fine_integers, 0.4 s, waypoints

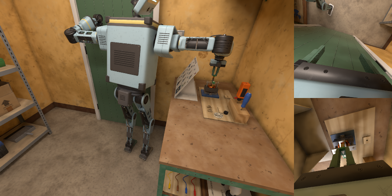R 285 -596 190, 0 0 -100, 21 -98 0, 17. L 191 515 368, 1 0 -100, -26 96 0, 110. Base. Camera -931 -560 602, 77 37 -52, 45 -90 1
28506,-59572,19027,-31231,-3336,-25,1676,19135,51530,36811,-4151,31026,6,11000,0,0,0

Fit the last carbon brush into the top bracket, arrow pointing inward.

28485,-59502,18382,-31155,-3184,-4,0,19141,51527,36813,-4150,31026,7,11000,-11,-4,0
